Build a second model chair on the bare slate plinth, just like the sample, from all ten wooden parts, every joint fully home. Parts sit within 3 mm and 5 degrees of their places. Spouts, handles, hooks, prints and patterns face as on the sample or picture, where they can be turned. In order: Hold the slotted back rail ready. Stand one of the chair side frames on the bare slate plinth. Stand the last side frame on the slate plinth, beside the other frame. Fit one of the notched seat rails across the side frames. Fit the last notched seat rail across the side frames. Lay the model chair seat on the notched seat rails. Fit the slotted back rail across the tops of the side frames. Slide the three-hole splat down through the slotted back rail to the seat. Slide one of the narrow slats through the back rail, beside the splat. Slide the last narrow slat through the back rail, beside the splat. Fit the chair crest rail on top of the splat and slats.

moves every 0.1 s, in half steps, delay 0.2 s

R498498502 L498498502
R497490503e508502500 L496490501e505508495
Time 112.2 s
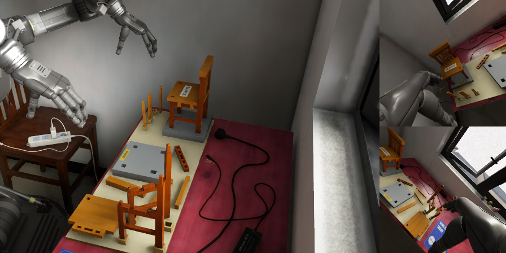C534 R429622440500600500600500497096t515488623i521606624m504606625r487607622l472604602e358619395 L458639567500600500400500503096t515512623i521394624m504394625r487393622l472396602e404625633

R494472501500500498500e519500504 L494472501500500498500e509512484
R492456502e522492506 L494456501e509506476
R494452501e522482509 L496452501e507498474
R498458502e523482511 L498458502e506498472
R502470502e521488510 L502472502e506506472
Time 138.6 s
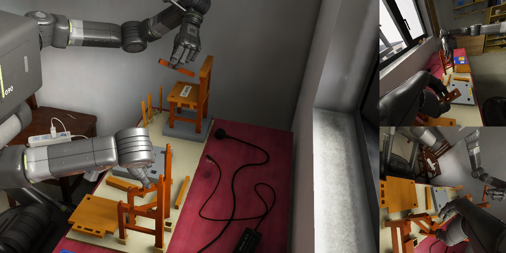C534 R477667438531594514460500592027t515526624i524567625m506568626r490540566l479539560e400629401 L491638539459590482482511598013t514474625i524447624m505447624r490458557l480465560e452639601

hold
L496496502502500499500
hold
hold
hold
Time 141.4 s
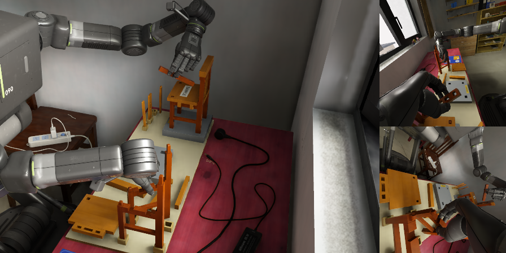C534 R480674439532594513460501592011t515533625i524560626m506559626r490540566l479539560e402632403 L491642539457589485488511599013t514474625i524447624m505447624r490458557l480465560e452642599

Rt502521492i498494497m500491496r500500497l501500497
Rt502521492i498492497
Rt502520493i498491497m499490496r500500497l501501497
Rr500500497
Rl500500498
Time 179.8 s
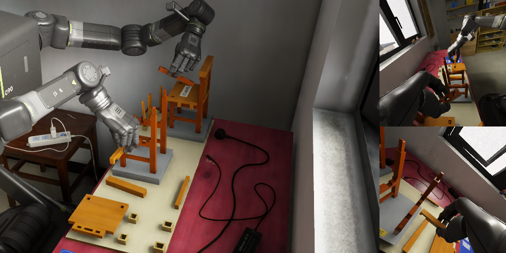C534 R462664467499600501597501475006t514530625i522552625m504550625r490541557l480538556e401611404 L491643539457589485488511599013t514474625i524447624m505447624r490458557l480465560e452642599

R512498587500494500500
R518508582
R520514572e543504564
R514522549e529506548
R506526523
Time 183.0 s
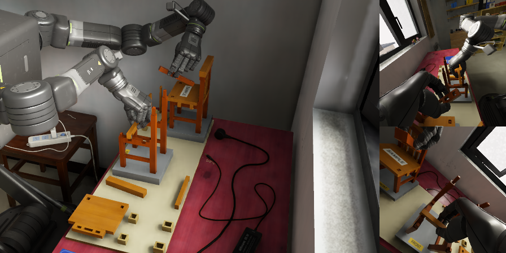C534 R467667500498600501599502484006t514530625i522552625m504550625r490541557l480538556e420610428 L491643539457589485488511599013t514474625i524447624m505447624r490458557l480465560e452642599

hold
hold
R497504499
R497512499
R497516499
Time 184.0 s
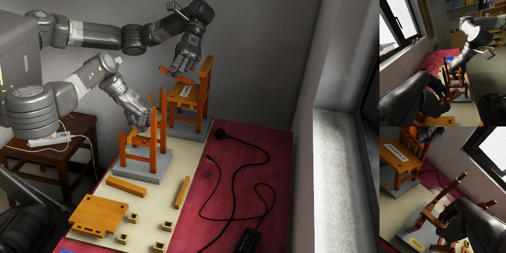C534 R467671500498600501599502485006t513530625i522552624m504550625r490541557l480538556e420613428 L491642539457589485488511599013t514474625i524447624m505447624r490458557l480465560e452642599

hold
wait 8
R495506498
R495504494
R494504492
R493504490
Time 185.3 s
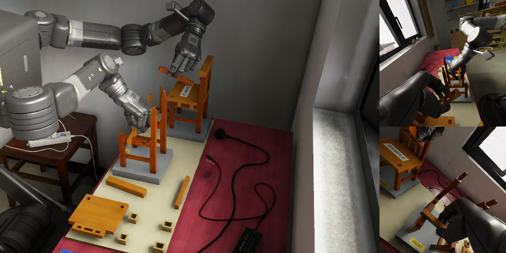C534 R467671500498600501599502485006t513530625i522551624m504550625r490541557l480538556e420613427 L491643539457589485488511599013t514474625i524447624m505447624r490458557l480465560e452642599

hold
hold
hold
R496504491
R495504489
hold
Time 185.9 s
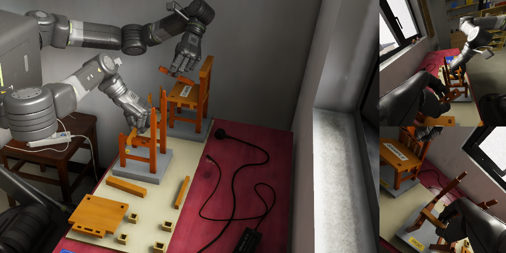C534 R467671500498600502599502485006t514530625i522552624m504550625r490541557l480538556e420613426 L491643539457589485488511599013t514474625i524447624m505447624r490458557l480465560e452642599

hold
hold
hold
R495506494
R496506491
hold
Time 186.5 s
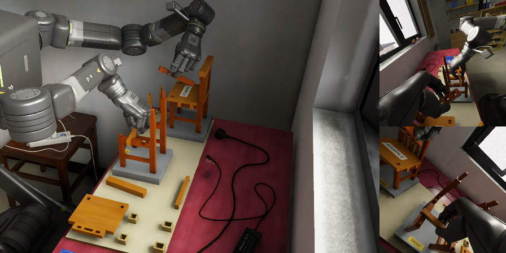C534 R467671499498600502599502485006t514530625i522552624m504550625r490541557l480538556e419613426 L491643539457589485488511599013t514474625i524447624m505447624r490458557l480465560e452642599

hold
hold
R495500494
hold
hold
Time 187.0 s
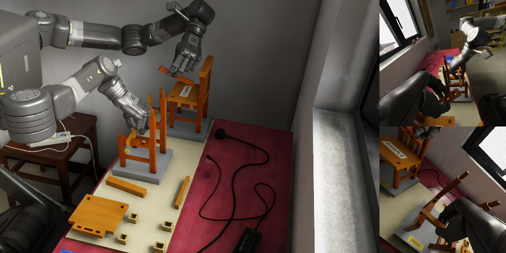C534 R467672499498600502599502485006t515530625i523552624m504550625r490541557l480538556e419614425 L491643539457589485488511599013t514474625i524447624m505447624r490458557l480465560e452642599

R497502497
R498502501
R498502505
R499502507
R500502509
R500504509
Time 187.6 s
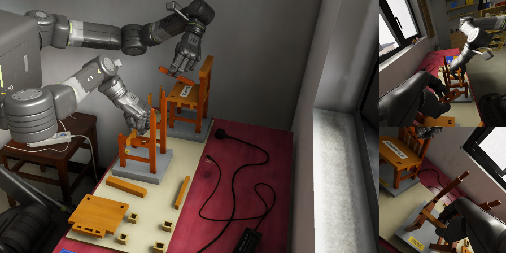C534 R467672499498600501599502485006t514530625i522552624m504550625r490541557l480538556e420614426 L491642539457589485488511599013t514474625i524447624m505447624r490458557l480465560e452642599

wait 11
Rt501512497i499495498m501494497l500499501
Rt500501500i500499500m500499500l500500501
Rt500499500i500501500m500501500l500501500
R496504502t500499500i500502500m499502500l500501500
R496502502t500499500i500503500m499502500e502496504
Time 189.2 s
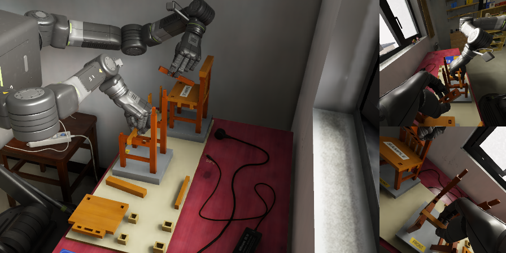C534 R467673501498600501599502485008t514528626i523552625m504550625r490541557l479537557e421614428 L491643539457589485488511599013t514474625i524447624m505447624r490458557l480465560e452642599

Rt500498500i500503500m499503500l501500500
Rt501495499i500510500m500513500r500499502l501500501
Rt501497499i501511500m502513500r500499506
Rt501500499l500501502
Rt501502500i501504501l500500501
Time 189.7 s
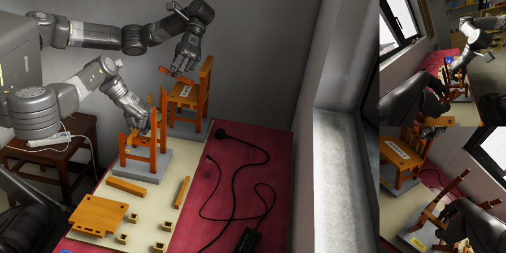C534 R467673501498600501599502485020t514525625i523560625m503559625r490541558l479538557e421614428 L491643539457589485488511599013t514474625i524447624m505447624r490458557l480465560e452642599

Rt501502500r500500502l500500501
Ri500501501m501501501r500500502l500501501
Rt500501500m501501500r500500502l500501501
Rr500500502
Rr500500502
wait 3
R499470498
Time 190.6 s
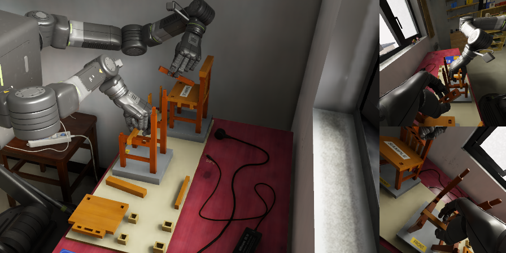C534 R467673501498600501599502485025t515526625i523567626m506567625r490540566l478539559e421614428 L491643539457589485488511599013t514474625i524447624m505447624r490458557l480465560e452642599

R499440498
R498418496501502502500
R498408496e489452501
R499402498500502504500e489444510
R503402497500502504500
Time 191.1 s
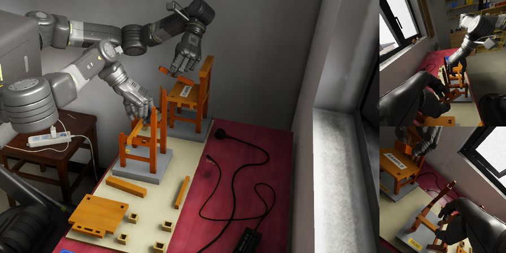C534 R467660501497600502599503484025t515526625i523567626m506567625r490540566l478539559e420609428 L491643539457589485488511599013t514474625i524447624m505447624r490458557l480465560e452642599

R513410490500502504500
R523430478501502506500
R541450465503502505500
R558470453502502504500
R571486443500502504500
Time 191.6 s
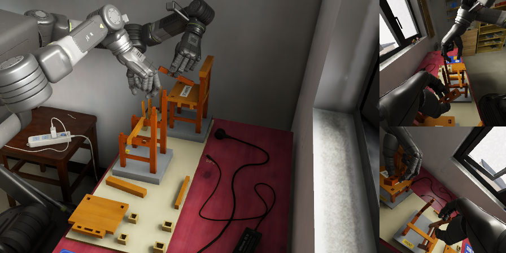C534 R471638498492600502598508482025t515526625i523567626m506567625r490540566l478539559e417597429 L491643539457589485488511599013t514474625i524447624m505447624r490458557l480465560e452641599

R577494438500502504500
R577498438502502504500e510512511
R577500438502502504500e514510516
R572506442502502504500e518514525
R564516448499502503500e520518528
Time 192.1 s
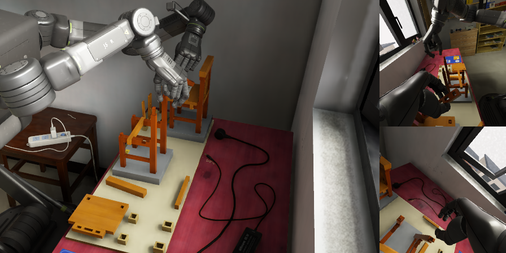C534 R492635482487599503597513481025t515526625i523567626m506567625r490540566l478539559e418599430 L491643539457589485488511599013t514474625i524447624m505447624r490458557l480465560e452641599

R550534459499502503500e517524523
R533554471501502502500e517532514
R519576484502502504500e511540504
R507588492502502504500
R501596497500502504500
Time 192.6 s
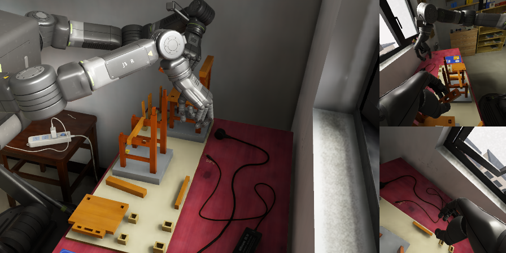C534 R506645471483598504596518479025t515526625i523567626m506567625r490540566l478539559e422605435 L491643539457589485488511599013t514474625i524447624m505447624r490458557l480465560e452642599

R498600496500502504500
R497602499502502504500
R497602499502502504500
R497600499502502504500e507548510
R497596499502502504500
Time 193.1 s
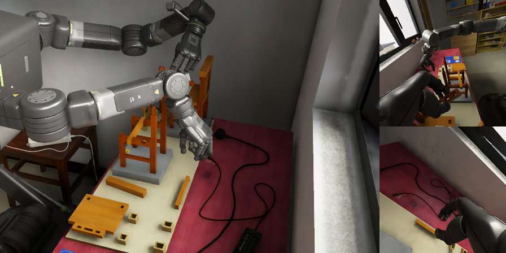C534 R507672471478597505595523478025t515526625i523567626m506567625r490540566l478539559e424619434 L491643539457589485488511599013t514474625i524447624m505447624r490458557l480465560e452642599

R493582499501502502500
R489566501
R491536500500500500500
hold
hold
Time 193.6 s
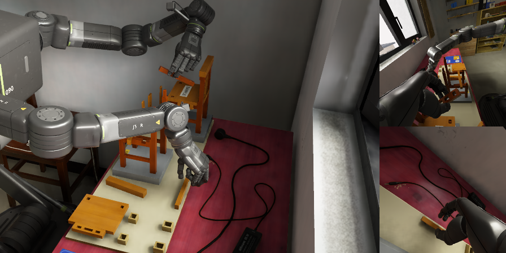C534 R506694471476597506594525477025t515526625i523567626m506567625r490540566l478539559e425631436 L491643539457589485488511599013t514474625i524447624m505447624r490458557l480465560e452642600

hold
hold
R496512500
R492528502500502500500
R489534501
R489528501
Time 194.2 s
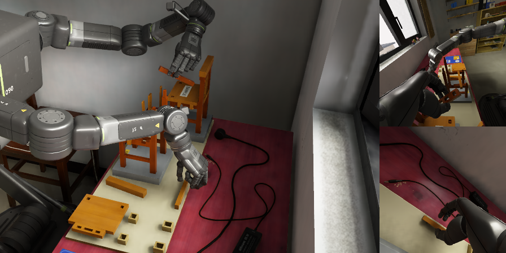C534 R505698471475597506594525476025t515526625i523567626m506567625r490540566l478539559e425632436 L491643539457589485488511599013t514474625i524447624m505447624r490458557l480465560e452642600

R491516500
R496504500
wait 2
Rt500504500i500496500m500498501
Rt500506500i500494500m500496501
Rt500506500i500493500m500495500
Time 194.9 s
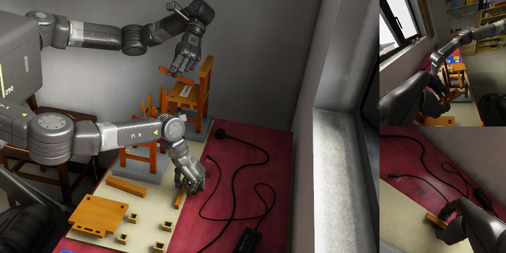C534 R504703472475597506594525476025t515526625i523567626m506567625r490540566l478539559e424636436 L491643539457589485488511599013t514474625i524447624m505447624r490458557l480465560e452642599

Rt500506499i500499499m500499499
Rt500505500i500500499
Rt500505500
hold
Rt500505500
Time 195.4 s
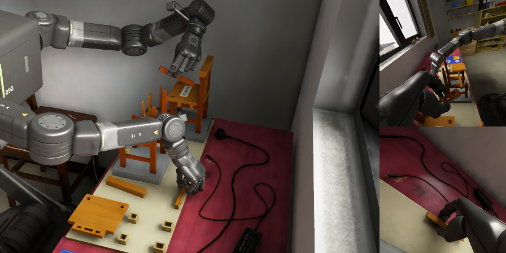C534 R504703472475597506594525476014t515534624i524563625m506564625r490540566l478539559e424636436 L491643539457589485488511599013t514474625i524447624m505447624r490458557l480465560e452642600

hold
Rt501510497i499495499m500496499r500500499l501500499
Rt502519492i498490497m500491497r500500497l501500497
Rt503526487i498485495m499487495
Rt503523488m499487494r500500497
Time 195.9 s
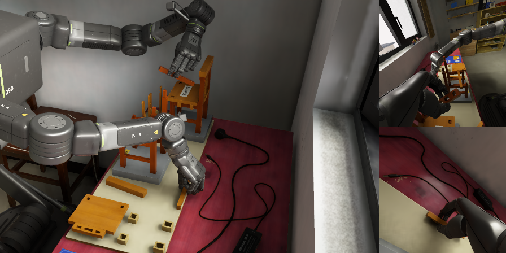C534 R504703472475597506594525476010t515539625i524563625m506565625r490540566l479539559e424636436 L491643539457589485488511599013t514474625i524447624m505447624r490458557l480465560e452642600

Ri498483494m499485494r500500497l501500498
Rt503522490l501501498
Rr500500497l500500498
Ri497484494m499486494r500500497l500500498
hold
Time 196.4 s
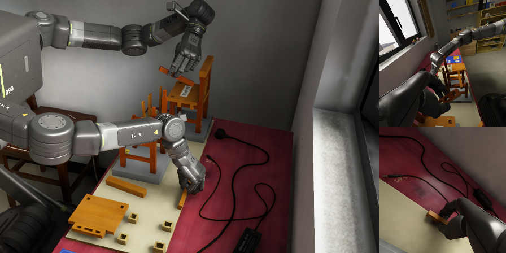C534 R504703472476597506594525476006t515542623i524563625m506564625r490540562l479539556e424636436 L491643539457589485488511599013t514474625i524447624m505447624r490458557l480465560e452642600

Rr500501497l500501498
hold
hold
Rl501499503
hold
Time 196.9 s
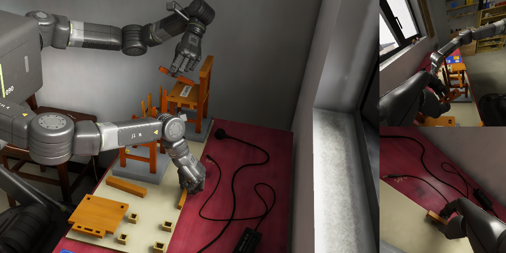C534 R504703472476597506594525476006t515542623i523562625m506563625r490541557l478540552e424636436 L491643539457589485488511599013t514474625i524447624m505447624r490458557l480465560e452642600

hold
Rl502499502
Rl502498502
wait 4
R495482498
R495470498
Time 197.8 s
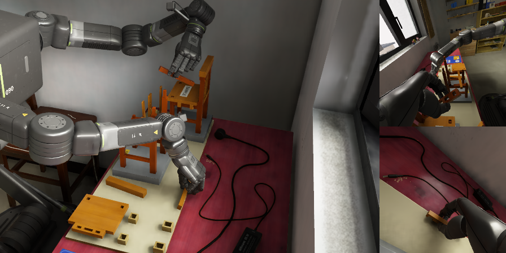C534 R504703472476597506594525476006t515542623i523562625m506563625r490541557l480537557e424636436 L491643539457589485488511599013t514474625i524447624m505447624r490458557l480465560e452642600

R497472499e502482499
hold
hold
hold
hold
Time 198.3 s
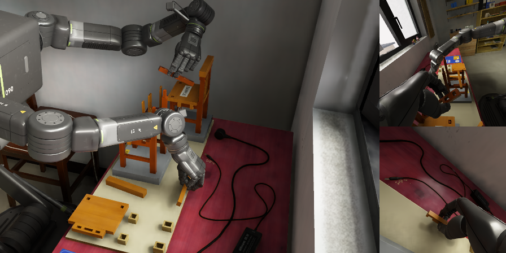C534 R504699472476597506594525476006t515541623i523562625m506563625r490541557l480537557e424633435 L490643539457589485488511599013t514474625i524447624m505447624r490458557l480465560e452642599

hold
R497468499
R497440499
R497428499
R497430497
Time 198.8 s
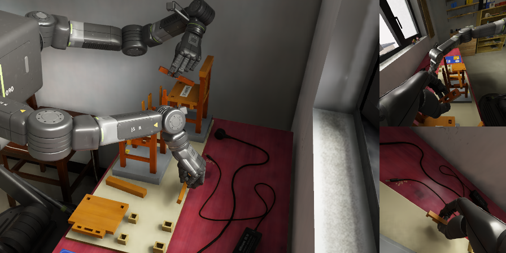C534 R504695472476597507594525476006t515541623i523562625m506563625r490541557l480537557e424632435 L491643539457589485488511599013t514474625i524447624m505447624r490458557l480465560e452642599

R497430499
R497430499e503462505
R497428499e500462504
R497428499e502464508
R497430499
